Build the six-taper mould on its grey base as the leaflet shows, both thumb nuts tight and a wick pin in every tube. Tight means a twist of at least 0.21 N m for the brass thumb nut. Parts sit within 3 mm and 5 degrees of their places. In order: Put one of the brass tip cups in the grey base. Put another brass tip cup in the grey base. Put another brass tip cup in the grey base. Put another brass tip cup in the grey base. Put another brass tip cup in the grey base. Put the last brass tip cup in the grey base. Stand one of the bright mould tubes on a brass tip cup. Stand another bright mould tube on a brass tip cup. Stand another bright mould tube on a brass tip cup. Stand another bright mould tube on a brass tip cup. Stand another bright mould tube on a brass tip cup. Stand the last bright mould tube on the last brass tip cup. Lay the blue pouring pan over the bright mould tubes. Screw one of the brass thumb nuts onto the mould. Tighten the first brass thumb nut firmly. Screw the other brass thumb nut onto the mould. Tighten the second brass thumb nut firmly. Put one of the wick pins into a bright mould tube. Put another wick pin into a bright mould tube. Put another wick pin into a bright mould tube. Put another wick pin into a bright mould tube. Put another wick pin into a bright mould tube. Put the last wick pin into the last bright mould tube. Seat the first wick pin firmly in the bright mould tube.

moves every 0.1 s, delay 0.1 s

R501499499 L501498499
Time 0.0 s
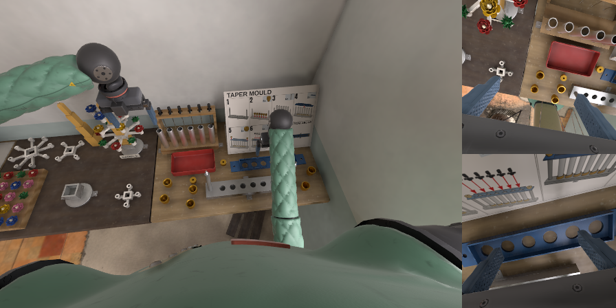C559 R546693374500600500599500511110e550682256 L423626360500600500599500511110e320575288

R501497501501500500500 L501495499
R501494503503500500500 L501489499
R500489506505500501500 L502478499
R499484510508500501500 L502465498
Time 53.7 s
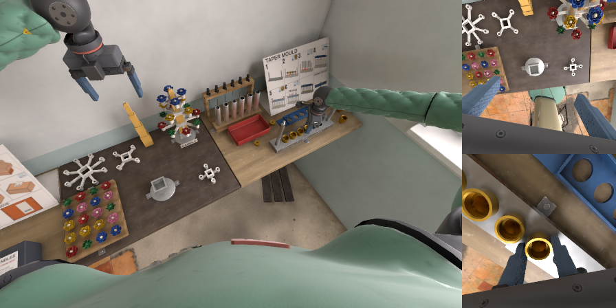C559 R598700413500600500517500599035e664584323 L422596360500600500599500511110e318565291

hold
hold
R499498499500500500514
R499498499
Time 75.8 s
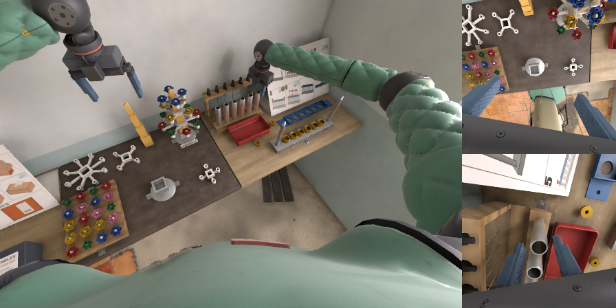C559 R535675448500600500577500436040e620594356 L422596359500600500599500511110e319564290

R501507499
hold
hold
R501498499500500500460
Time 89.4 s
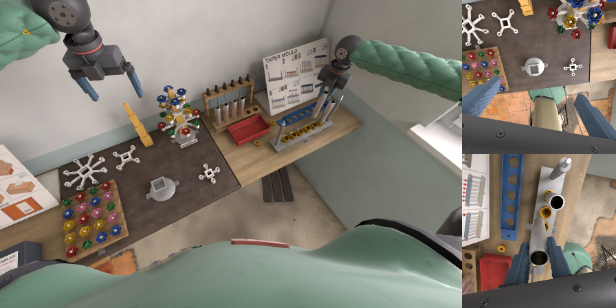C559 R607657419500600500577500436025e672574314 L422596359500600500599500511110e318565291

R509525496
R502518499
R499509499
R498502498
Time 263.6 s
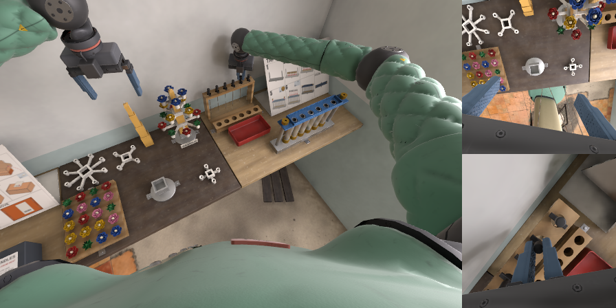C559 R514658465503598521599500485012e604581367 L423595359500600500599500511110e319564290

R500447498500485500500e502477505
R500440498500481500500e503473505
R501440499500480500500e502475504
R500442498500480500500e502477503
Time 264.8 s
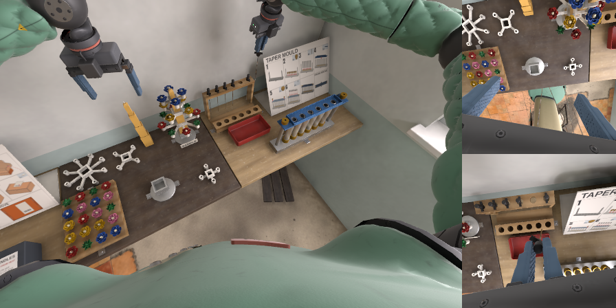C559 R532613441487597518579499561013e640559352 L422594359500600500599500511110e319564291

R538496454499479500500
R538495454499480500500e537498467
R538494454500480500500e535496466
R538494453500479500500e534496464
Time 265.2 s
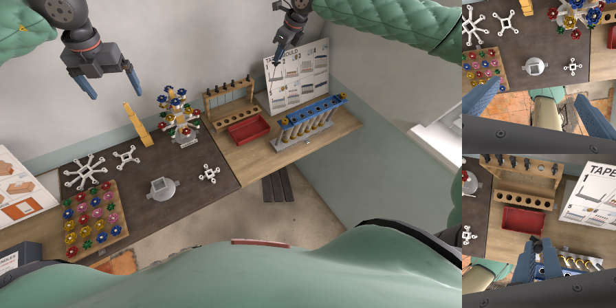C559 R548612422482598513557499582013e658558336 L422595359500600500599500511110e319564291

R538496453499480500500
R537499453499480500500
R535504456499481500500
R528513465500483500500
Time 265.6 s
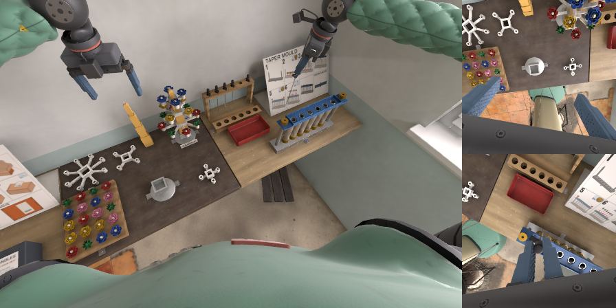C559 R563611404479597508531499595013e672557319 L422595359500600500599500511110e318564291

R519518476500486499500
R509518487500492499500
R502512496500497500500
R499506499500499500500
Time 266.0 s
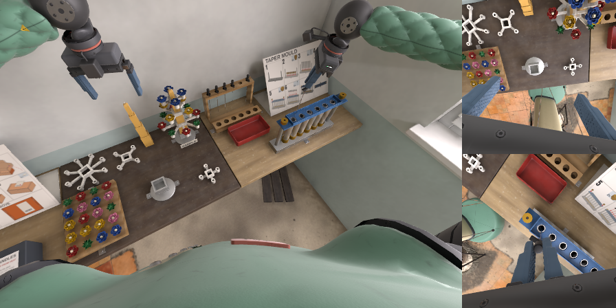C559 R568619398478598505517499598013e676558312 L422595360500600500599500511110e318564292

hold
hold
R499497497500500500500
R500501497
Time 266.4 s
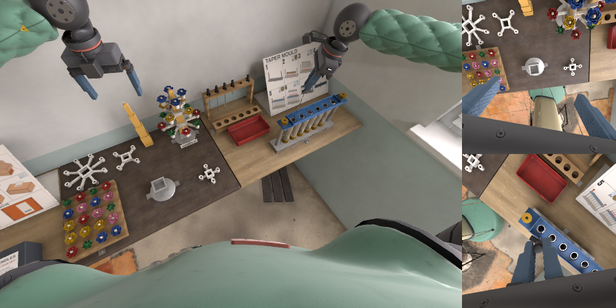C559 R568619397479598505517499598013e676558312 L422595359500600500599500511110e318564291

R500509497
R499522498e495506507
R499538499e494509509
R499550499
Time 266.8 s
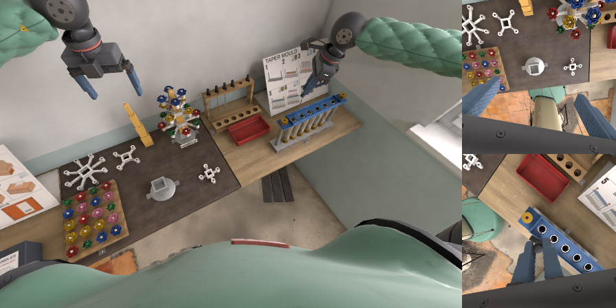C559 R568628397479598504517499598013e676560313 L422594360500600500599500511110e318564292

R500554498
R500549498
R500539499
R499530498
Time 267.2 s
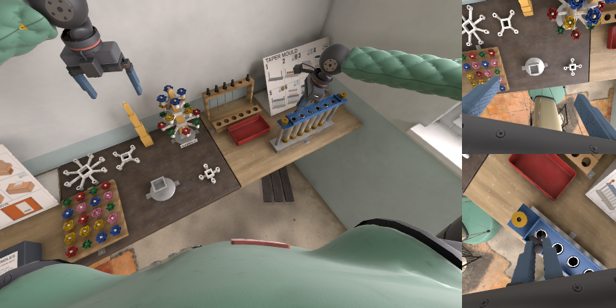C559 R568651397479598504517499599013e674567314 L422594359500600500599500511110e318564292

R499521498
R499515498
R499510499
R500507499
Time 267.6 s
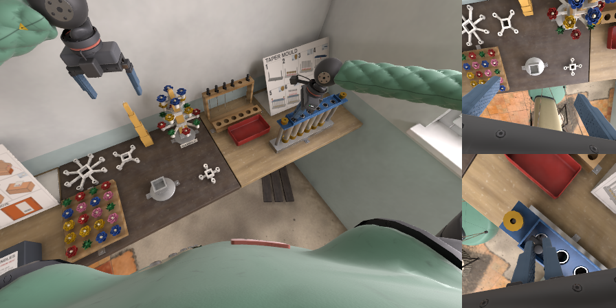C559 R568657397479598505517499598013e673570315 L422594360500600500599500511110e318564292

R500503499
hold
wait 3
R499498499
R497498499
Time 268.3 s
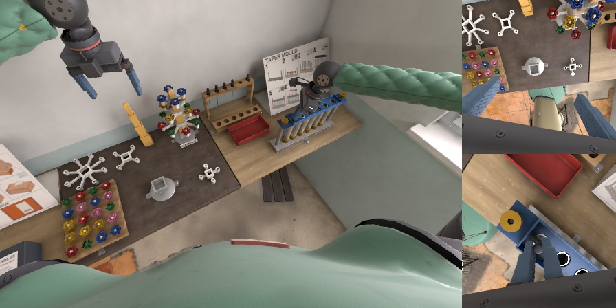C559 R568658397479598505517499598013e673570315 L422594360500600500599500511110e318564292

hold
hold
hold
R500498498
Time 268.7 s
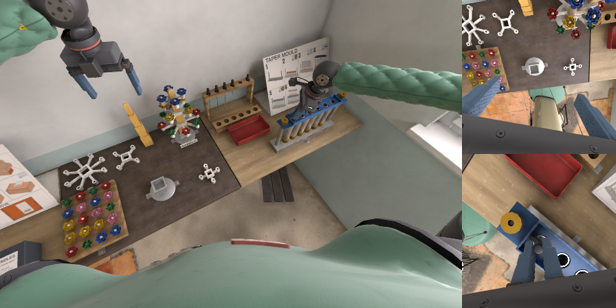C559 R568658397479598505517499598013e673570315 L422594360500600500599500511110e318564292

R501498499
R501498499
hold
hold
hold
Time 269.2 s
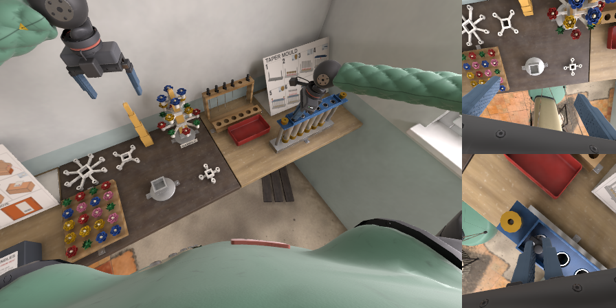C559 R568658397479598505517499598013e673570315 L422594360500600500599500511110e318564292

R500499499500500500515
hold
hold
hold
R499494499e496497507
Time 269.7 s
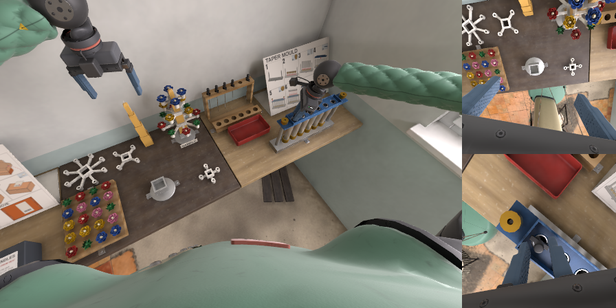C559 R568658397479598504517499598028e673570315 L422594360500600500599500511110e318564292

R499486499
R498477502500504500500
R495469506500510500500
R487467517500516500500
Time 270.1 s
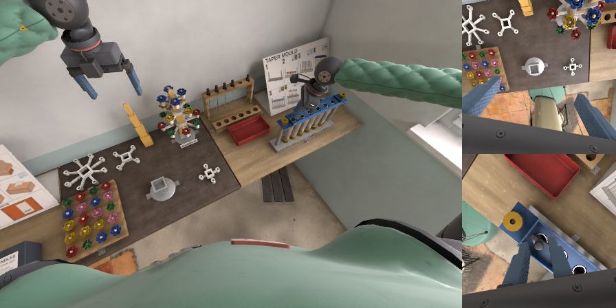C559 R568652398479598505521499598028e673567315 L422594359500600500599500511110e318564292

R478475530500521499500
R471485541500525499500
R468493546500526500500e463508545
R468498546500526500500e461508544
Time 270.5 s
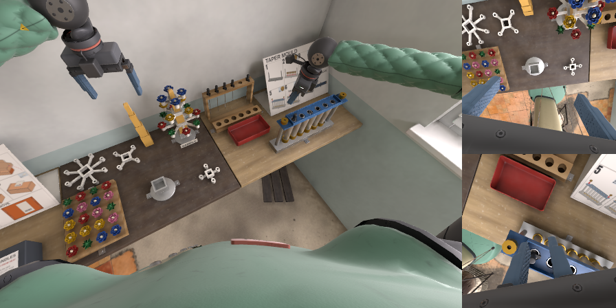C559 R558643412482598511551500586028e663569329 L422594360500600500599500511110e319564292

R469499545500526500500e459509543
R470499544501525500500
R470499545501526500500
R470499545500526500500
